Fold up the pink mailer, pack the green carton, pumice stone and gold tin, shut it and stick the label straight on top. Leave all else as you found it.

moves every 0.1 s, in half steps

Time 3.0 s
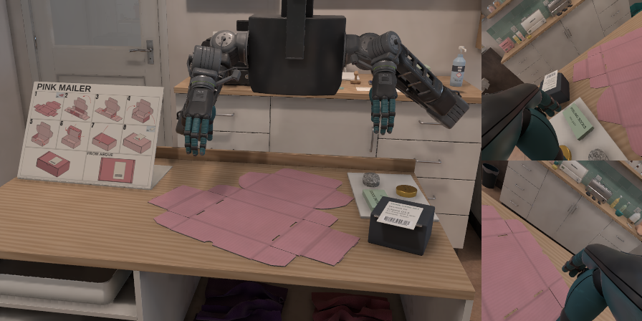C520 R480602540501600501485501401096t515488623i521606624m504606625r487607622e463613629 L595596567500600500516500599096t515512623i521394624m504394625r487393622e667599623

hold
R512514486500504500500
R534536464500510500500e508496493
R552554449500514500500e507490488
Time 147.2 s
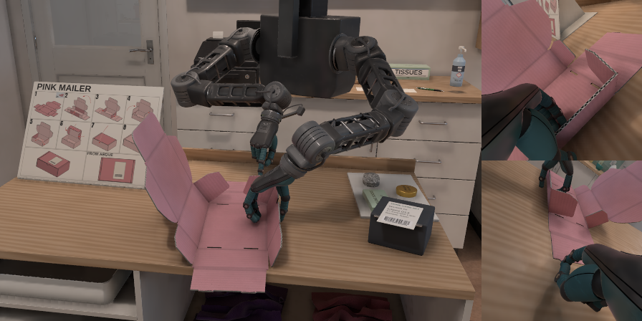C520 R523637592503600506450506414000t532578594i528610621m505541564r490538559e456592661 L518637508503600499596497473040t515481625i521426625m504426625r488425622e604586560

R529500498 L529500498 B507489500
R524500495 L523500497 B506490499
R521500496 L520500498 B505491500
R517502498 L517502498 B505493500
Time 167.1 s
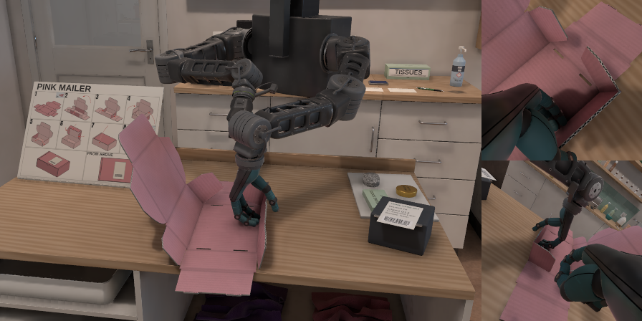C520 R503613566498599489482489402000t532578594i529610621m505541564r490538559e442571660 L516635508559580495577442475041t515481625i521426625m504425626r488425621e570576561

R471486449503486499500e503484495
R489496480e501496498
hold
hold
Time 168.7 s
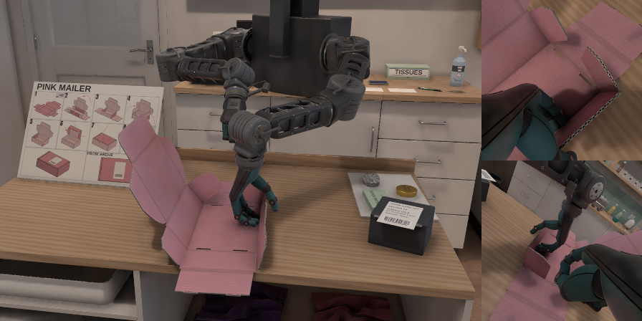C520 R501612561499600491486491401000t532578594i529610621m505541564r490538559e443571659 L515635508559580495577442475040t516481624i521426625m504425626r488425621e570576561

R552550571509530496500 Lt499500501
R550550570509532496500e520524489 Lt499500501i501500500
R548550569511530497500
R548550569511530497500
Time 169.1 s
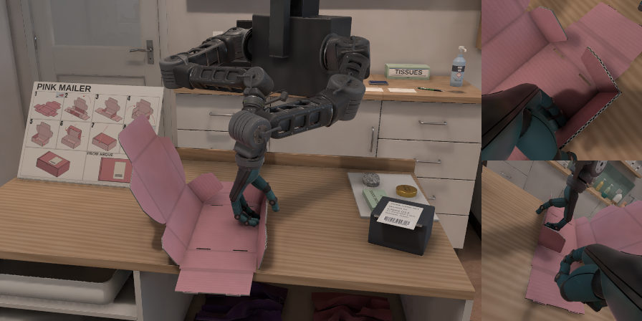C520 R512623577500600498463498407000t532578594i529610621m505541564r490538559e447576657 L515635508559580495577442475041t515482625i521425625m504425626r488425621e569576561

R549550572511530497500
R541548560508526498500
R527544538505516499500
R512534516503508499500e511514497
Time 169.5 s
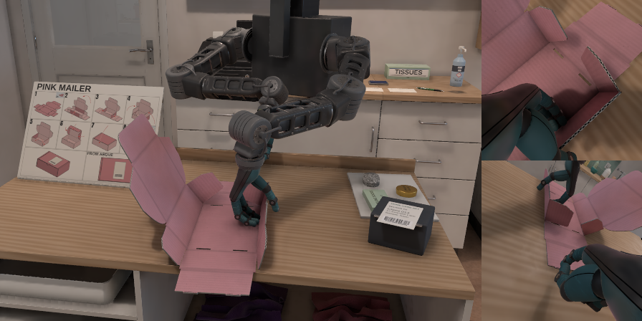C520 R520633589503600503447504415000t532578594i529610621m505541564r490538559e452584656 L516635508559580495577442475041t515481625i521425625m504425626r488425621e569576561

R503518506 Lt500499500
Lt500498499
hold
hold
Li499501500
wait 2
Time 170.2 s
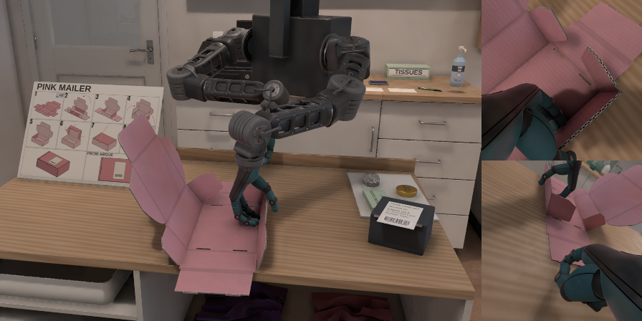C520 R520635590503600504447505416000t532578594i529610621m505541564r490538559e452584656 L516635508559580495577442475040t515480624i520426625m504425626r488425621e570576561

R498500499 Li500501500
Lt500500501
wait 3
R500510500 Li501501500
R500520500
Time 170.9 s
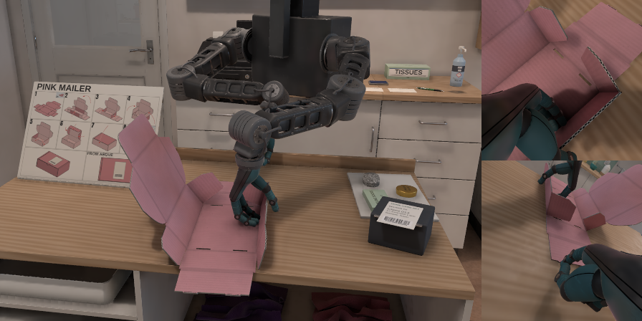C520 R520636589503600504447505416000t532578594i529610621m505541564r490538559e452585656 L515635508559580495577442475041t515481625i521426626m504425626r488425621e570576561

R500518500
R500508500 Lt499499499
R500500500500500500500 Li500501499
R500500500
hold
Lt500499500
R500504500
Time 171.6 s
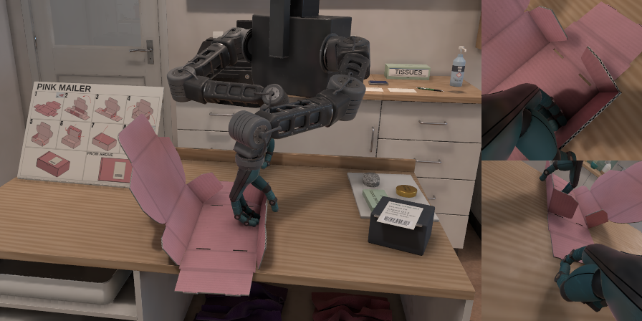C520 R520638589503600504446505416000t532578594i529610621m505541564r490538559e453586656 L516635508559580495577442475040t515481624i521426625m504425626r488425621e570576561

R500506500
R500508500 Li499500501
R500508500
R500508500
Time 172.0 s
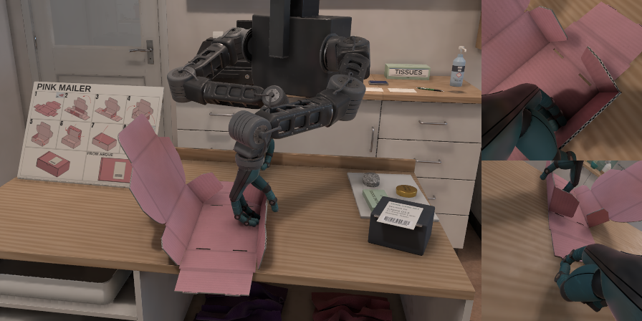C520 R520639589503600504446505416000t532578594i529610621m505541564r490538559e453586656 L516635508559580495577442475040t515480624i521426626m504425626r488425621e570576561

R500508500 Lt500500501
R500508500
R500500500
Lt501499500
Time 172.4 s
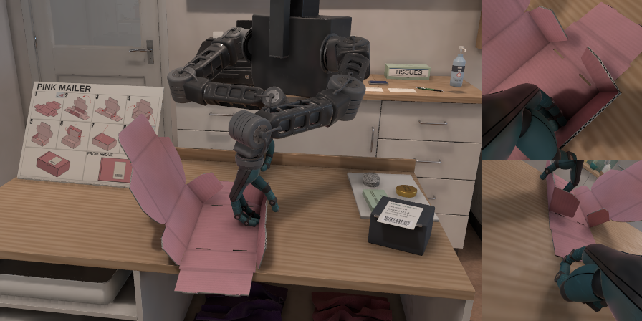C520 R520640589503600503446504416000t532578594i529610621m505541564r490538559e453587657 L516635508559580495577442475041t515481625i521426626m504425626r488425621e570576561

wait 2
Li501500500
Lt500499499
hold
R501502498 Li500500499
R500502496
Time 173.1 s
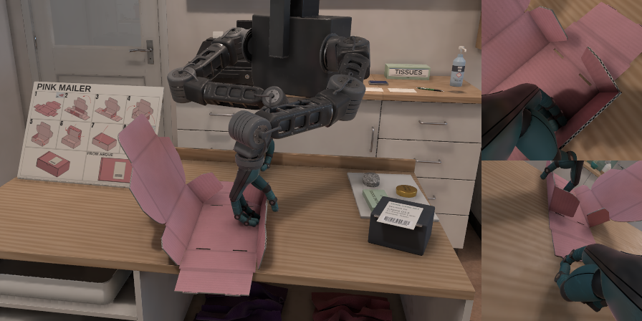C520 R520640589503600504446505416000t532578594i529610621m505541564r490538559e453587656 L515635508559580495577442475040t515481624i521426625m504425626r488425621e570576561

R500502496
R499502495i500500501
R499502495
R499502493 Li500500501
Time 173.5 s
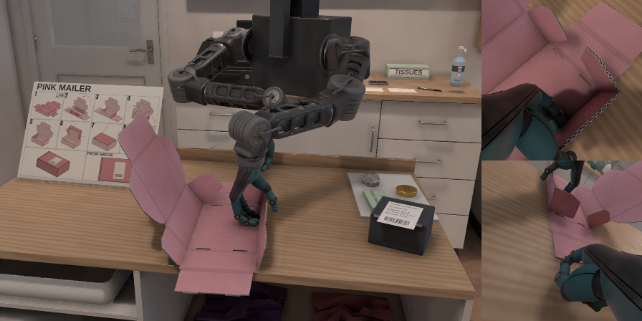C520 R520640588503600503447504416000t532578594i528610622m505541564r490538559e453587656 L516635508559580495577442475040t515480624i521425625m504425626r488425621e570576561

R499502493i501499500 Lt499500501
R499502493i501498500
R499502495
R500504496i501501499
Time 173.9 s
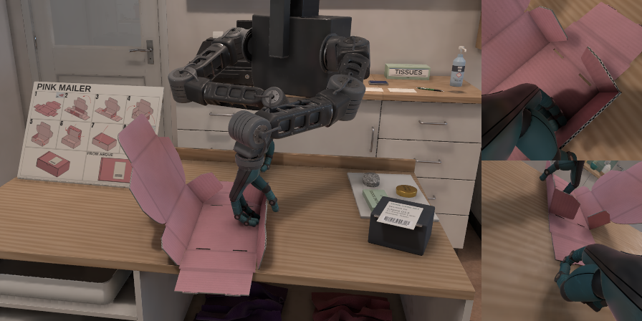C520 R520640587503600503446504416000t532578594i528608622m505541564r490538559e454587656 L515635508559580495577442475041t515482625i521425626m504425626r488425621e570576561

R501504494i501502499
R499504493i502503499 Lt500498500
R500500500500500500500 Lt500498499i500501499
R501502503i502504499
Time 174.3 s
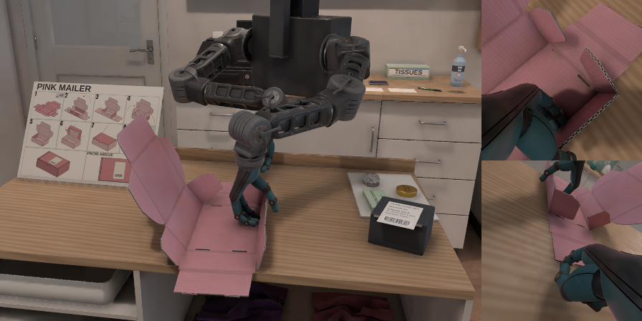C520 R520640586502600503446504416000t532578594i529608622m505541564r490538559e454587656 L516635508559580495577442475041t514481625i521425626m504425626r488425621e570576561

hold
R500500500503500499500 Lt501499500i499501500
Ri500502499
Ri500502499 Lt501500500
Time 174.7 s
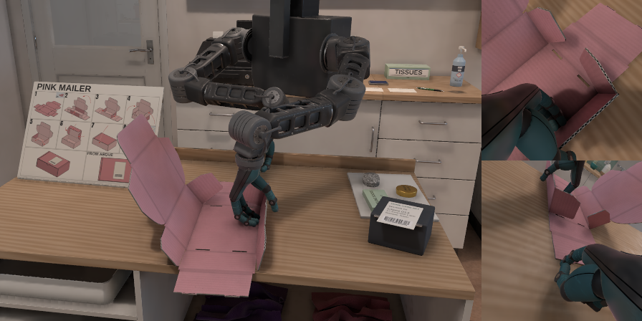C520 R520640587502600503446504416000t532578594i530610621m505541564r490538559e454587656 L516635508559580495577442475040t515480624i521425625m504425626r488425621e570576561

R501502498 Li500501500
R499502497
R499502495i500501499
R499502495 Li501501500
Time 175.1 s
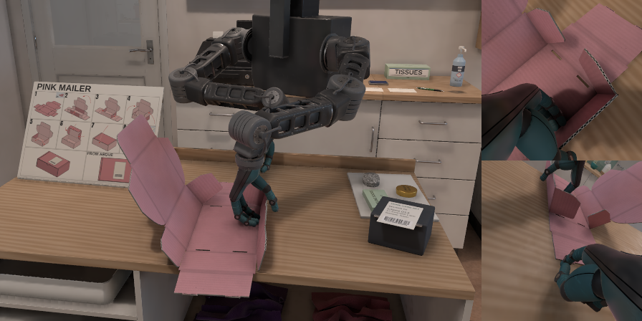C520 R520640586502600503446504416000t532578594i529610621m505541564r490538559e454587656 L516635508559580495577442475040t515480624i520426625m504425626r488425621e570576561

R499502493
R499502493
R499502493i500501500
R499502493 Li500500501
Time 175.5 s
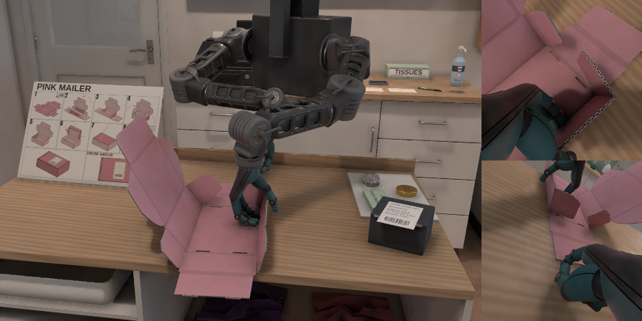C520 R520640585502600503446504416000t532578594i528609621m505541564r490538559e455587655 L515635508559580495577442475040t515481624i521426625m504425626r488425621e570576561

R499502493
R499502493i501502499 Lt500500501
R499502493i502503499
R499502493
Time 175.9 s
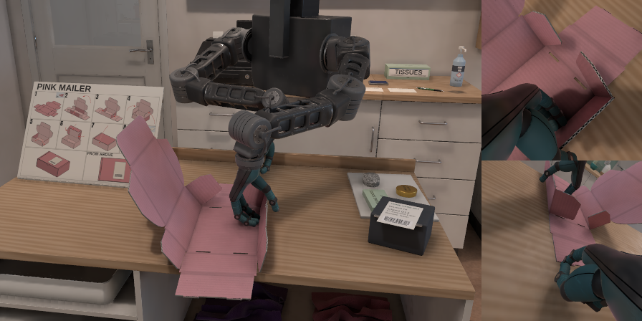C520 R520640584502600503446504416000t532578594i528609622m505541564r490538559e455587655 L515635508559580495577442475042t515482625i521426626m504425626r488425621e569576561

R499502493 Lt500499500
R499502493i502503499 Li500501499
R499502493
R499502493 Lt500498499
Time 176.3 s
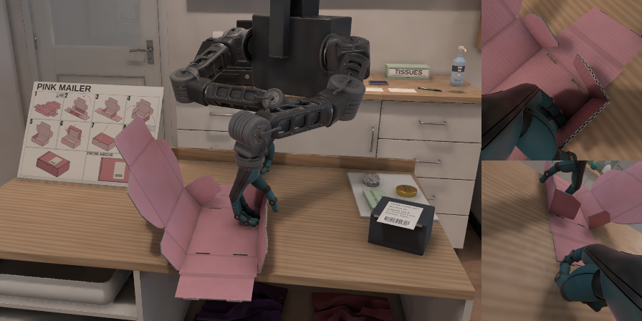C520 R520640582502600503446504416000t532578594i529609622m505541564r490538559e456586654 L515635508559580495577442475041t515481625i521426625m504425626r488425621e570576561

R499502493i501503499
R499502493
R499502493i501503499e502512504
R499502495e504516505
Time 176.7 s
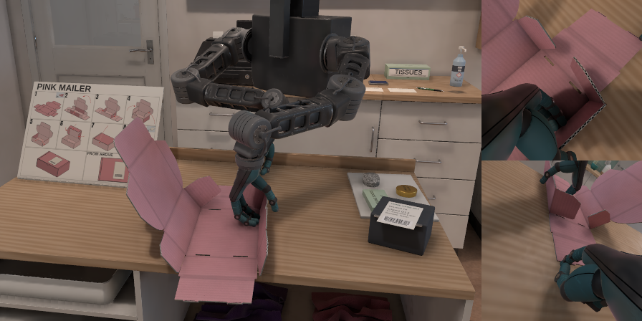C520 R520640581503600503446504416000t532578594i529611621m505541564r490538559e456587654 L515635508559580495577442475040t515480624i521426625m504425626r488425621e570576561

R499502495e506520506
R499502493e505514503
R499502493
hold
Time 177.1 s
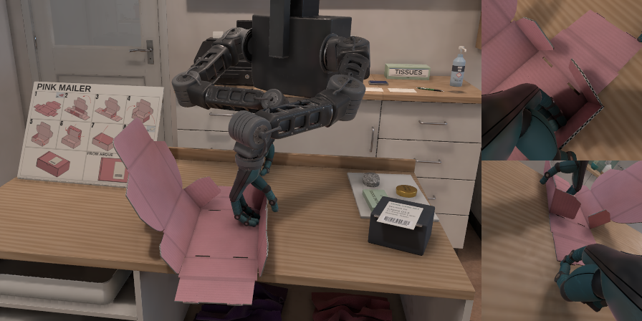C520 R520640580502600503446504416000t532578594i529610621m505541564r490538559e457590655 L515635508559580495577442475040t515481624i521426625m504425626r488425621e570576561

R499502497
hold
Ri500502499
hold
R501496505i500501499 L501500498500500504500t500501500i500499500m500506499r500505500
R507482525 L500498496501500514500
R516474544 L499496493502500524500m500506500r500505500
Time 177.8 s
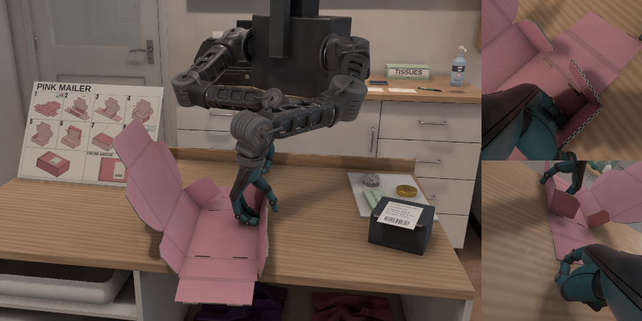C520 R520639582503600504446504416000t532578594i529611620m505541564r490538559e457590655 L515635508556583495579445475039t515481624i521425625m504430625r488429621e572577561

R526480556503502499500i500499501 L500496491503502532500t501492499i500504500m500501500r500503500
R528492560 L500496491503502532500t501490499i500506500
R530498561503504499500e502508504 L502498492501502531500t501489498i500506499m500501499r500502500
R527498557i500499500 L499496493501500531500t500491499i500506499m500503499r500503500
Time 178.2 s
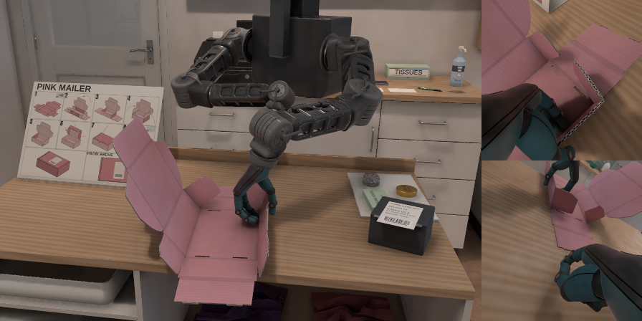C520 R525636593503600504445505417000t532578594i529611621m505541564r490538559e456591656 L515635506537593496589463473026t516472623i521431625m504431625r488432621e581579560

R523498545 L500498491503500532500t500492499i500505499m500504499r500504500
R517500530502502501500 L500498491503500532500t500494499i500505500m500503500
R508500514 L500498491503502532500t500493498i500505499m500504499r500503500
L500498491502502529500t500493498i500505499m500504499r500503500
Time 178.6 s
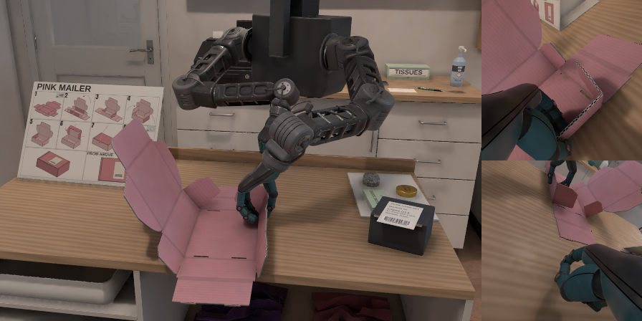C520 R529636600503600505444506418000t532578594i529610621m505541564r490538559e457593656 L514634505516599498595484472012t516464622i521437624m504436624r488436621e589583560

L500498491502500524500t500493498i500505499m501505499r500503500
L499498495502500517500t500494498i500504499r500503500
L501502498t500494498i500505499m500503500r500503500
L500504500t501493498i499505499m500503500
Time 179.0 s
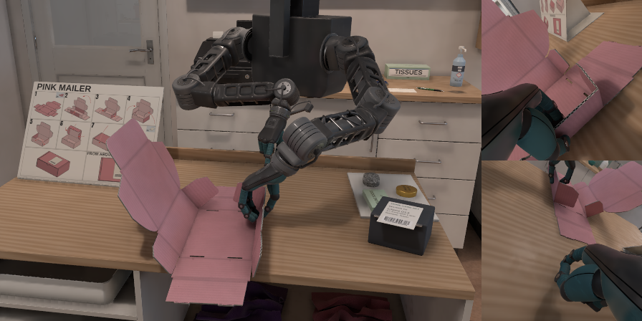C520 R529636600503600505444506418000t532578594i529610621m505541564r490538559e457593656 L513634503504600499596496472003t516458620i521441623m504441623r488440621e592585561

L500504500499500502500t501492498i499506498m500503500r500502500
Lt501490497i500508498m500504500r500502500
L500500500500500500500t501489496i500510497m500504499r500502500
L500500500t501488495i500511497m500505499r500503500
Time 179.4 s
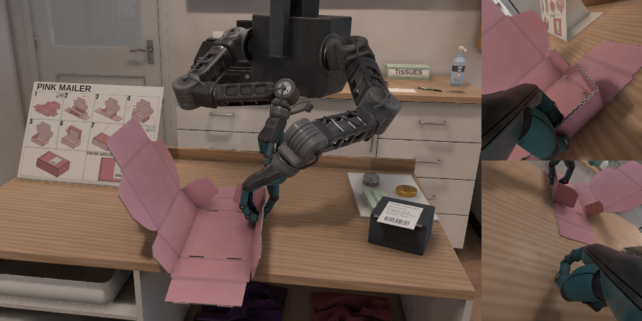C520 R529636600503600505444506418000t532578594i529610621m505541564r490538559e457593656 L513634503503600499596497472000t516457621i521441624m504443624r488442621e592585561

Lt501486494i499512496m500505498
Lt501484493i499513495m500505498r500502500
Lt502482492i499513495m500505498r500502500
Lt502481492i500514495m500506498
Lt502480491
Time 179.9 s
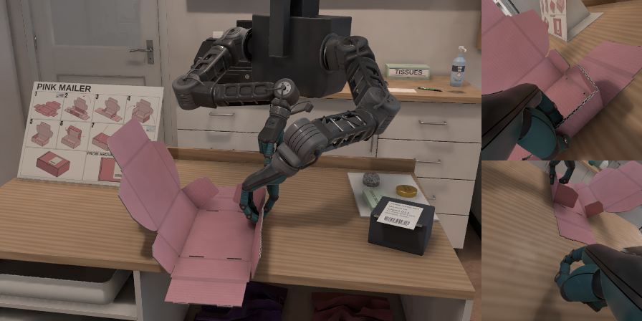C520 R529636600503600505444506418000t532578594i529610621m505541564r490538559e457593656 L513634503503600499596497472000t516457621i521442624m504444624r488446622e592585561

Lt502479490i499516494m501508497r500501500
Lt502477489i498518493m501509497r500502500
hold
Lt502475487i500519492m501509496
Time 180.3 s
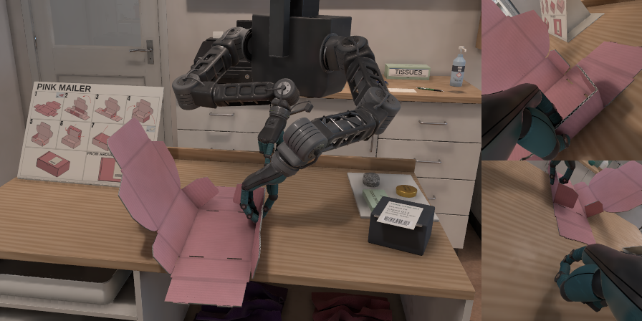C520 R529636600503600505444506418000t532578594i529610621m505541564r490538559e457593656 L513634504503600499596497471000t516457622i518443625m504445625r488448622e592585561

hold
Lt503473486i501519492m501510495r500501500
hold
hold
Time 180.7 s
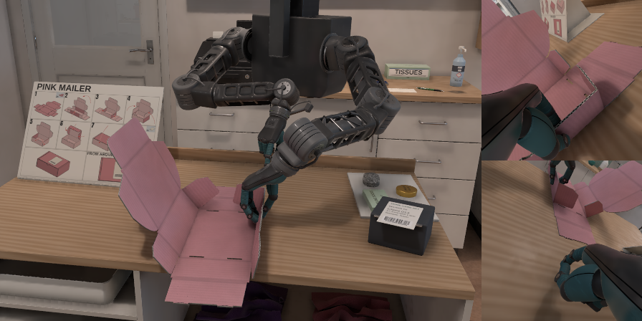C520 R529636600503600505444506418000t532578594i529610621m505541564r490538559e457593656 L513634503503600499596497471000t516457622i516444624m505445625r488448622e592585561

L506504510i504519492m500511495r501505498
L510504522501502498500
L516504537501504498500
L517506547t500473485m500509495r500502499
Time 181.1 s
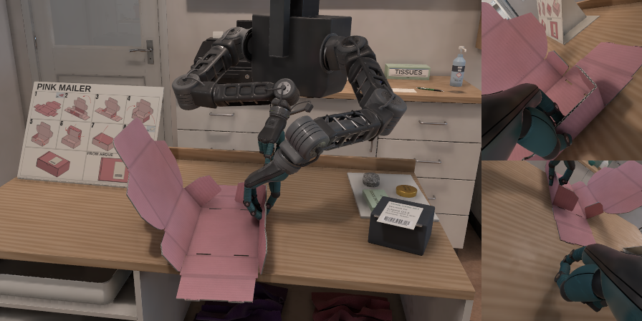C520 R529636600503600505444506418000t532578594i529610621m505541564r490538559e457593656 L515634508503600499595497470000t519457622i523444625m504447624r488451621e597586561

R501500503 L519506552500504500500
L519506552501506498500t499472485m501507496r499500500
L515506546501506498500
L511506536r500503499e530496503
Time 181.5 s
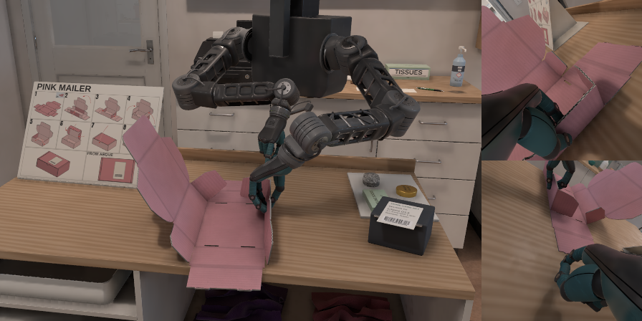C520 R529635600503600505444506418000t532578594i529610621m505541564r490538559e457593656 L518634516503600499595497468000t519457622i523444625m505447624r487451621e606587563

L508506523r501502499
L505506512501502498500t498473485r501500500
hold
Lr500501499
hold
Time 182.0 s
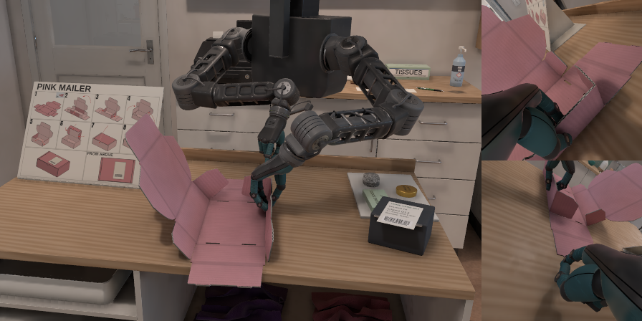C520 R529635600503600505444506418000t532578594i529610621m505541564r490538559e457593656 L519634518503600499594497467000t519457622i523444625m505447624r488451621e609587563

R498504499496498502500 L501504503
R491510495490496506500 L501498503500500500500
R483516493483496509500 L501490503
R482518492481496512500 L500482500
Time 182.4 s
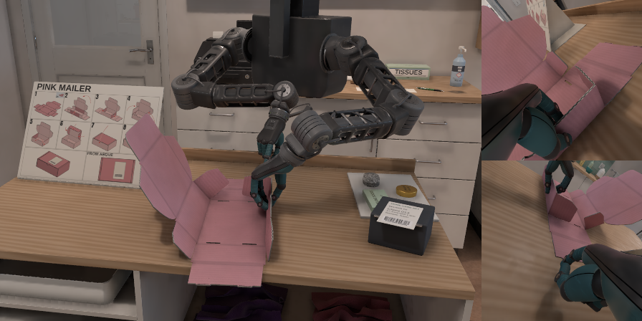C520 R527637599500600499445499416000t532578594i529610621m505541564r490538559e456592657 L519633518503600499595497468000t519457622i523443625m505447624r488451620e609586563

R483518490481496512500 L498478499t497473485r500501500
R484518488482496511500 L498476499
R486518492486496508500 L500480500
R493516496491498504500e496494500 L502486501
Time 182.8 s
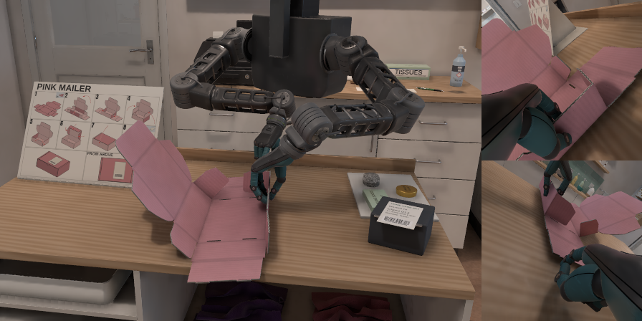C520 R523641596492599487448485416000t532578594i529610621m505541564r490538559e454592658 L519629518503600498594497467000t519457622i523443625m505447624r488451621e609585563

R497512498 L502492501
L500496500
hold
hold
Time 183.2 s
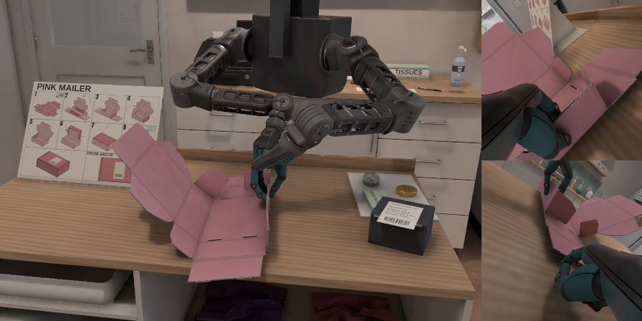C520 R523642596492599485448483416000t532578594i529610621m505541564r490538559e454591658 L519628518503600498594497467000t519457622i523443625m505447624r488451621e609585562

Lt496474485i497520490
hold
R500500496
R501502489500502500500
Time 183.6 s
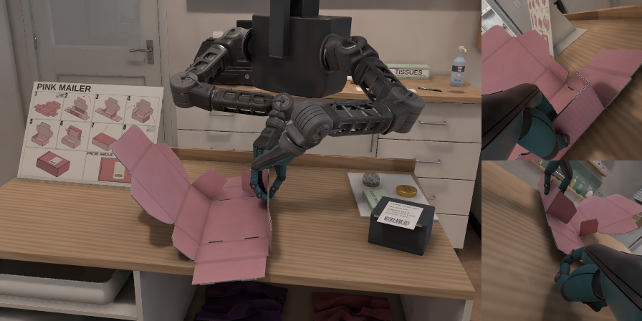C520 R523642595492599485448483416000t532578594i529610621m505541564r490538559e454591658 L519628518503600499594497467000t516456622i516444625m505446624r488450621e609585562

R502502485500504500500
R502500485
R501500489500502500500
hold
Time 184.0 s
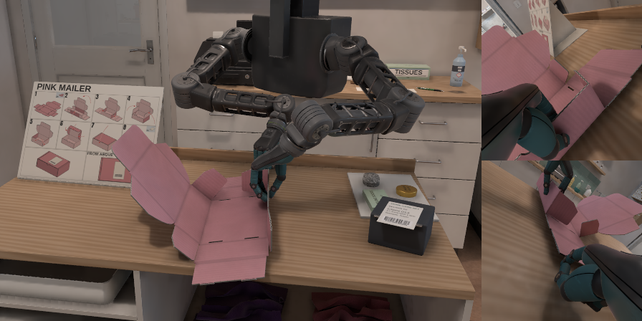C520 R523642593491599485447483417000t532578594i529610621m505541564r490538559e456591657 L519628518503600499594497467000t516456621i517444625m505446624r488450621e609585562

Lt498474486i503521490
hold
hold
R498500499 L503510499
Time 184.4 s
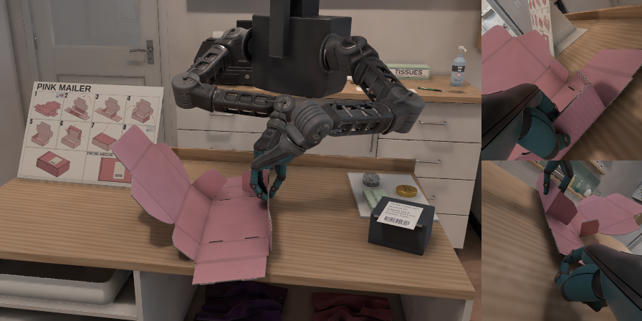C520 R523643593491599485447483417000t532578594i529610621m505541564r490538559e456592657 L519628518503600498595497468000t517456622i521443625m505447624r488451621e609585562

R494500499500498500500 L504518500i499520490r500501500
R492498498 L506524501
R492498498499496502500 L506524501
R496498500 L507524499i501521490r500499500
